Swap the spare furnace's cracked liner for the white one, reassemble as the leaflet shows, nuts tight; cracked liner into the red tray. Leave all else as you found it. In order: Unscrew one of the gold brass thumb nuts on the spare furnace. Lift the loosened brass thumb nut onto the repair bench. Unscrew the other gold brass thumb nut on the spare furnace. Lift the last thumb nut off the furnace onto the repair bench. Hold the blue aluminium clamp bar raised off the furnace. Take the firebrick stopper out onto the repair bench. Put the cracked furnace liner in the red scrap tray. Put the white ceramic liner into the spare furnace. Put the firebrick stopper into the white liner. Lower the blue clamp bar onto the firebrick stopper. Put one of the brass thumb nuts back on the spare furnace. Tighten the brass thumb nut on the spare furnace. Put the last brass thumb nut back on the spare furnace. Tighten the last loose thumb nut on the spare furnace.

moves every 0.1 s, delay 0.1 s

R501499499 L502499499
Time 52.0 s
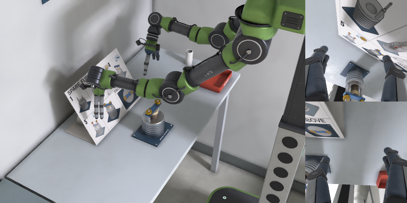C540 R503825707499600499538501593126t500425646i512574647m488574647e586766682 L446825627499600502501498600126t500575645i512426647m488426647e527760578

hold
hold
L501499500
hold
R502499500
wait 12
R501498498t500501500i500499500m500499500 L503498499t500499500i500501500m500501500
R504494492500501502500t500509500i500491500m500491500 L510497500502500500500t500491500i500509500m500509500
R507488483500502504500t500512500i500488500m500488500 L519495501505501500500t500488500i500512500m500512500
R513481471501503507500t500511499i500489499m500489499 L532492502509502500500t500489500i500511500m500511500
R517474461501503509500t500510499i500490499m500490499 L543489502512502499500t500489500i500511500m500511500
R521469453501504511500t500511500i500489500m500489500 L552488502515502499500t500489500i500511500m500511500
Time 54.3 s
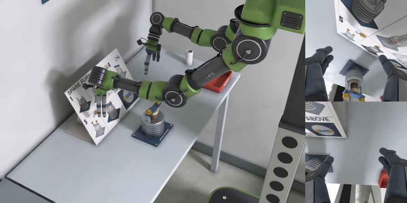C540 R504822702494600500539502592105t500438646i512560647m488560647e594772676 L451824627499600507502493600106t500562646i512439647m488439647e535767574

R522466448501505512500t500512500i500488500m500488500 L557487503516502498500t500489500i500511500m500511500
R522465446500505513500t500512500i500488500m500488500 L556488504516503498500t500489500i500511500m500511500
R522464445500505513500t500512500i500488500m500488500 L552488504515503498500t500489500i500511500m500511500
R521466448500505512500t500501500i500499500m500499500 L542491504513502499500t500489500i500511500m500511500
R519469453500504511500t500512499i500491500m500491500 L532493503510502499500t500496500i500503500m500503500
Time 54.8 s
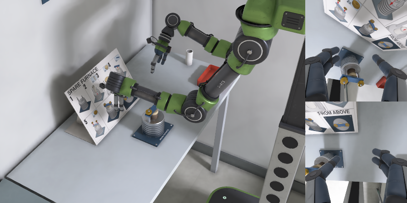C540 R512808682477597502544508589071t500455645i512543647m488543647e611782664 L472819629501596527505473596072t500545646i512456647m488456647e553779567

R516475461500503509500t500504500i500496500m500496500 L520495502t500482497i500514498m500514498
R513481471500502507500t500505500i500495500m500495500 Lt500495499i500504499m500504499
R508488482t500514498i500489499m500489499 Lt500481496i500516498m500516498
Rt500501500i500499500m500499500 L502500500t500506501i500496501m500496501
Rt500497500 Li500495501m500495501
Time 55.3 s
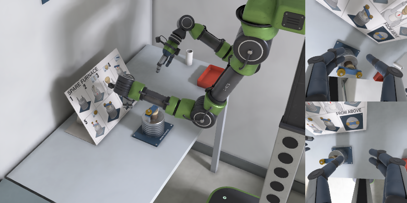C540 R517800669468595504547512588050t500467645i512534646m488534646e619784659 L478818630502594534506466594041t500528644i512470646m488470646e557780566

Rt500493501
hold
hold
hold
hold
R502499500 L502499500
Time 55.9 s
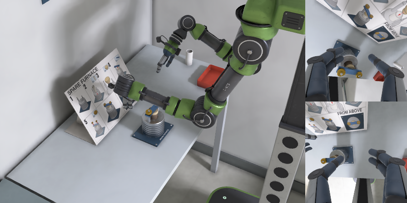C540 R517800668467594504547513588060t500461645i512538647m488538647e619784659 L479818630502594534506466594059t500539645i512462647m488462647e558781566

hold
hold
R502499499
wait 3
B499500500
B490500500
B475500500
L504497498 B460500500
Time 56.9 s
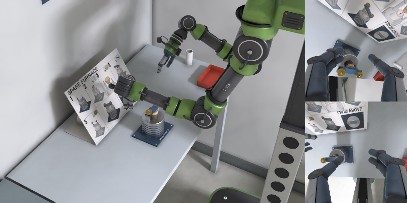C540 R519800667468595504547512588060t500461645i512538647m488538647e623784657 L481819629503594534506466594059t500539645i512462647m488462647e562781564

B452500500
B452500501
B461500501
B478500500
hold
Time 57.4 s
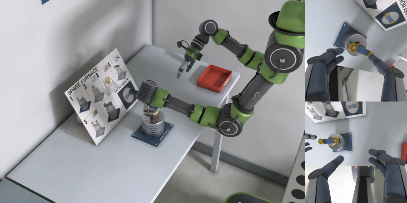C540 R542798655466594504546512588060t500461645i512538647m488538647e641784648 L504816617501594534506466594059t500539645i512462647m488462647e580781554

hold
hold
hold
hold
hold
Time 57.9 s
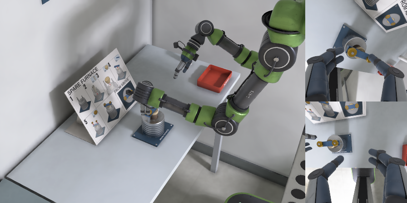C540 R538800658468595504547513588060t500461645i512538647m488538647e641785648 L499818619502594534506466594059t500539645i512462647m488462647e580781555

hold
hold
hold
hold
hold
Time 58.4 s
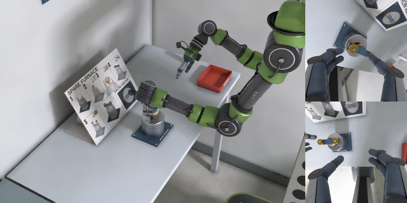C540 R538800657468595504547512588060t500461645i512538647m488538647e641784648 L500818619502594534506466594059t500539645i512462647m488462647e579780555

hold
hold
L503505499
L503514500
L502525500
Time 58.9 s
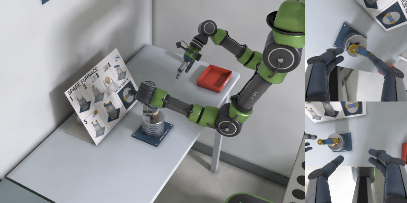C540 R539799657467594504547512588060t500461645i512538647m488538647e641784648 L501818618502594534506466594059t500539645i512462647m488462647e580781555

L502532500
L502532499
L501528497
L493518488
L484509478
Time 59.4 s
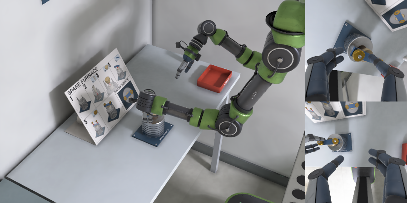C540 R539800657467594504547513588060t500461645i512538647m488538647e641784648 L501830618502594534506466594059t500539645i512462647m488462647e581781554

L482502471
L488500469
L503500471
L517500476500500500500t500490500
L530501488t500489500
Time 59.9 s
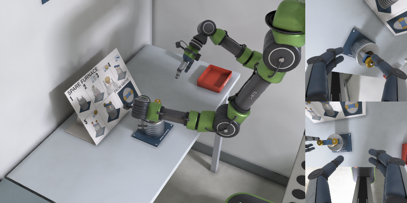C540 R538800657468595504547513588060t500461645i512538647m488538647e641784648 L495830608500594535505465594067t500547646i512462647m488462647e579781551

L538502501t500487499
L539503515t500490499
L521499525t500499500
L501498527t500503501
L485500521t500505501
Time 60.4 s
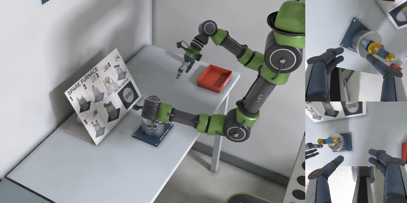C540 R540799656467594504547512588060t500461645i512538647m488538647e642785648 L506831611501594535506465594054t500533645i512462647m488462647e587783550

L473500508t500505500
L469499495t500505500
L474498482
L486498473t500496500
L503498472t500493500
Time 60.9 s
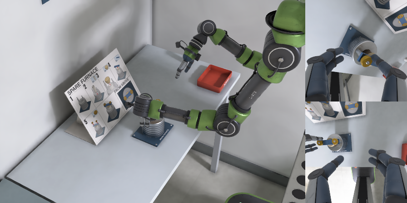C540 R538800657468595504547513588060t500461645i512538647m488538647e641784648 L496831612502594534506466594068t500547646i512462647m488462647e578780553

L518498476t500490500
L530500488t500488499
L538502501t500488499
L536503515
L519499525t500500501
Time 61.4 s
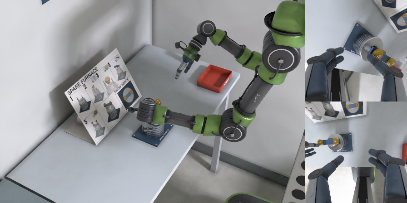C540 R539799656467594504547512588060t500461645i512538647m488538647e641785648 L504831607502594535505465594053t500533645i512462647m488462647e586783550

L500499526t500504501
L485500520t500505501
L474500507t500505500
L469499495t500504500
L475498482
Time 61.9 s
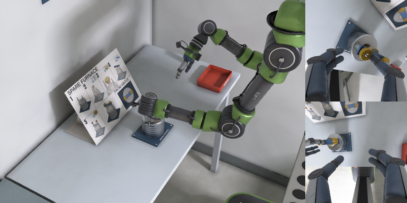C540 R539800657467594504547513588060t500461645i512538647m488538647e641784648 L500831615502594534507466594065t500544646i512462647m488462647e580781553

L485498473t500495500
L502498472t500493499
L517498476t500489499
L530500487t500488499
L538501501t500490499
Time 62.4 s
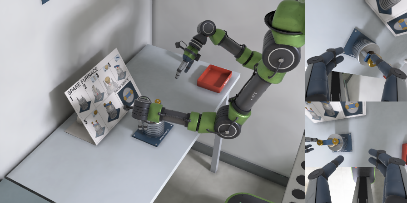C540 R538800657468595504547512588060t500461645i512538647m488538647e641784648 L497830606501594535504465594058t500538645i512462647m488462647e581782551

L535502515t500496500
L519498525
R500500503 L500500525t500503501
L485501520t500505501
L474500507t500505501
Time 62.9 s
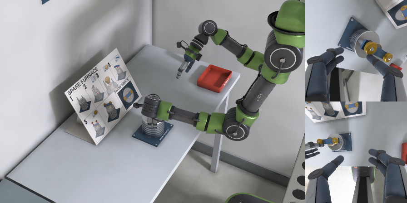C540 R539799657467594504547513588060t500461645i512538647m488538647e641784648 L505831614502594534506466594056t500536645i512462647m488462647e585782552

L469498495t500504501
L474498482
L485498473
L502499472t500493499
L517499476t500490499
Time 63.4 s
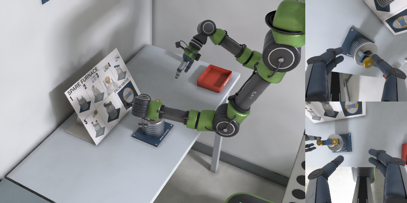C540 R538800657468595504547513588060t500461645i512538647m488538647e641784648 L495830610501594534506466594067t500547646i512462647m488462647e578780552

L531500487t500489499
L538501501t500490499
L536503515
L518499525
L500499525t500504501
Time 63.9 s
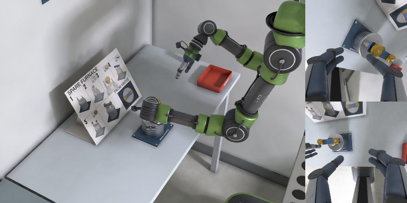C540 R539799656467594504547512588060t500461645i512538647m488538647e641785648 L505830608502594535506465594054t500533645i512462647m488462647e586783550

L484500520t500505501
L474499507t500505501
L469499495t500504500
L475498482
L485498473t500495500
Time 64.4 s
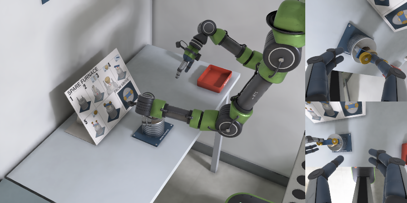C540 R539800658467594504547513588060t500461645i512538647m488538647e641784648 L498831614502594534507466594066t500546646i512462647m488462647e578780553

L502498472t500493500
L517499476t500490500
L531500487t500488499
L539502500t500488499
L539503514t500492499
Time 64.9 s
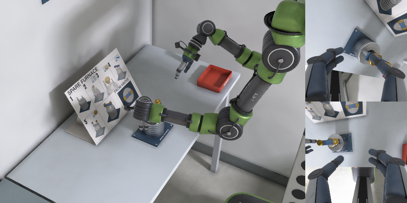C540 R538800656468595504547512588060t500461645i512538647m488538647e641784648 L501830606502594535504465594055t500535645i512462647m488462647e584783550

L521499525t500500501
L500499526t500504501
L484500521t500505501
L472500508t500504500
L468499495t500503500
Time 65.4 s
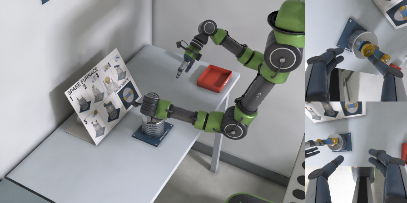C540 R539800657467594504547513588060t500461645i512538647m488538647e641784648 L503830615502594534507466594061t500540646i512462647m488462647e583782553

L474498481
L485498472
L503498471t500493500
L518499475t500491499
L531500487t500490499
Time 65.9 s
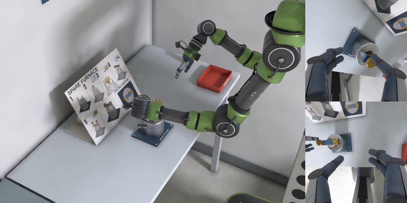C540 R538800657468595504547512588060t500461645i512538647m488538647e641784648 L495829607501594535505465594063t500542646i512462647m488462647e579781551

L539502502t500492499
L534500519t500498500
L522499530t500501501
L501500533t500503501
L483500530t500504501
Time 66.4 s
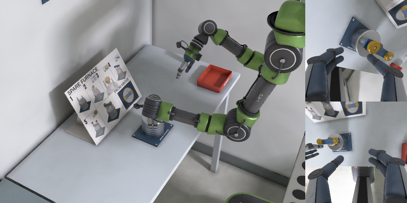C540 R539799657467594504547513588060t500461645i512538647m488538647e641784648 L507830613502594534506466594056t500536645i512462647m488462647e587783551

L480500520t500503500
L487499510
hold
hold
hold
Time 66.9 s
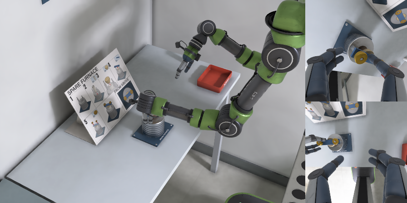C540 R538800657467594504547512588060t500461645i512538647m488538647e641784648 L501830618502594534506466594059t500539645i512462647m488462647e581781554

hold
hold
hold
L500500500
L500499500
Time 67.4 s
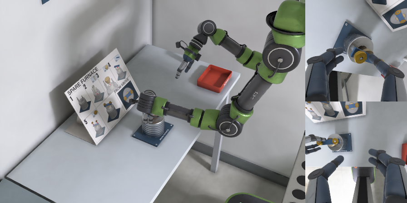C540 R539800657467594504547512588060t500461645i512538647m488538647e641784648 L501830618502594534506466594059t500539645i512462647m488462647e581781554

L500499500
hold
hold
hold
L501498501495505502500t500492500i500508500m500508500
L501496503490509504500t500488500i500512500m500512500
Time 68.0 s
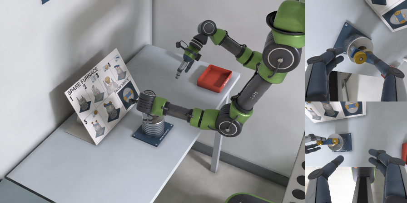C540 R539800657467594504547512588060t500461645i512538647m488538647e641784648 L501830618502594534506466594059t500539645i512463647m488463647e581781554

L501494504486513505500t500496500i500503500m500503500
L501493505485515505500t500483496i500513497m500513497
L501493505485516504500t500497499i500503499m500503499
L502493505484516503500t500483495i500514497m500514497
L501494504484516502500t500474489i500520494m500520494
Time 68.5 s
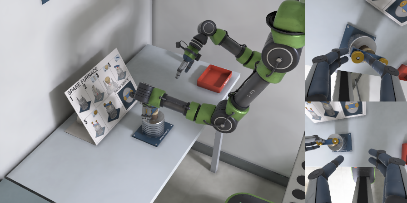C540 R539800657467594504547512588060t500461645i512538647m488538647e641784648 L501829620501599517525484595032t500525644i512476645m488476645e575778560

L501495503484516502500t500477490i500518494m500518494
L501496501489514501500t500508503i500493502m500492502
L501497500494511501500t500511504i500491503m500490503
Lt500512504i500491503m500490503
Lt500505501i500496501m500496501
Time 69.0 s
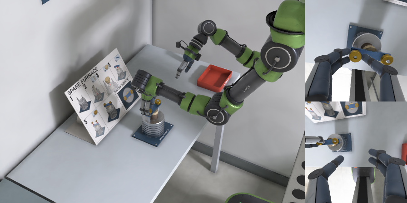C540 R539799657467594504547513588060t500461645i512538647m488538647e641784648 L501827621500600501543500590034t500526645i512475647m488475646e571775565

Lt500499500i500500499m500501500
Li500502499
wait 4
L501499499
L502499499
hold
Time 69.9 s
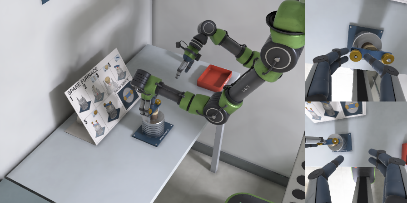C540 R539799657467594504547513588060t500461645i512538647m488538647e641784648 L501827621500600500544500590036t500527646i512474646m488474647e570775565

hold
hold
Lt500495500i500504501m500505500
Lt500494500m500506500
Lt500494500i500505500m500506500
Lt500495499i500504499m500504499
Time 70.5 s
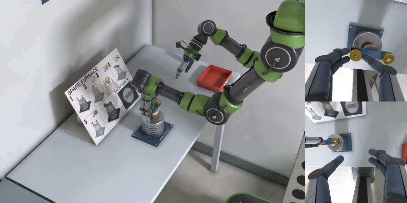C540 R539799657467594504547513588060t500461645i512538647m488538647e641784648 L501827620500600500544500590026t500522646i512478647m488479647e571775565

Lt500486495i500511497m500511497
Lt500498500i500503500m500501500
L501497499
L501496499500499500500
L501496499500495500500
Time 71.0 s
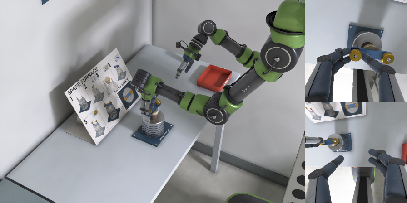C540 R539799657467594504547513588060t500461645i512538647m488538647e641784648 L501827620500600500544500590024t500521646i512480647m488481647e571775565

L501496499500488500500t500498499i500503499
L501497500500477500500
L501498500500468500500t500497499i500503499
L501499500500462500500t500497499i500503499
L501499499500459500500t500497499i500504499
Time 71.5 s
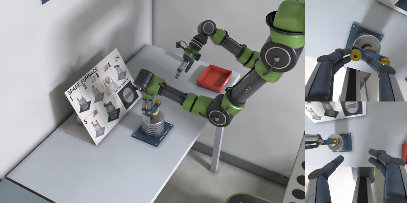C540 R539799657467594504547513588060t500461645i512538647m488538647e641784648 L501826620500600500515500599023t500521646i512481647m488481647e575777563

L502499499500458501500t500496499
L501498500500459501500t500496498
L501493499500470501500t500495498
L501487499
L501481499
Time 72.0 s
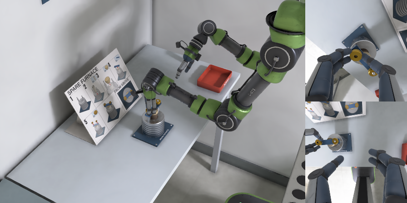C540 R539800657467594504547513588060t500461645i512538647m488538647e641784648 L501825620500600500468500595023t500521645i512481647m488481647e581780561

R500500498 L501478498t500495499
R494504495497500499500 L497478493
R485509490494499497500 L493483487t500495499
R473517483490498495500 L487502479500501500500i500505498m500502499
R463523477487498493500 L483523473500502500500
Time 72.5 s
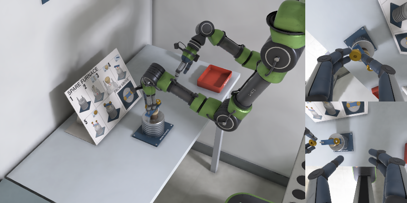C540 R535802655470595499546516587060t500461645i512538647m488538647e637784649 L500818617500600500467500594022t500520645i512480647m488480647e580780560

R455528472484498492500 L481544470
R452530470482498492500 L482556470500502500500
R454531471482498493500 L484562472500502500500i500506498
R459531474484498494500 L485563473500502500500
R471530482488499495500 L486563475500502500500m500503500
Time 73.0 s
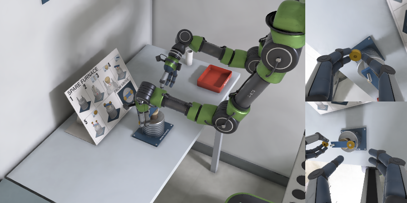C540 R517814643481595477546530584060t500461645i512538647m488538647e620777652 L492839606500600500470500595022t500520645i512481647m488481647e578779557

R483527489 L488562477500502501500
R493518494 L491556483
L496549489500501501500i500506498
R501503499 L499539495m500503499
L501530498t500495499i500507499
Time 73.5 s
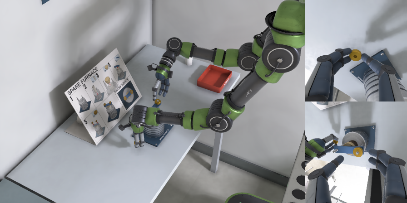C540 R512821640483594471547534582060t500461645i512538647m488538647e615774652 L488861600500600500472500596022t500520645i512481646m488481647e571777557

L501518499
hold
Li500507498m500503499
hold
hold
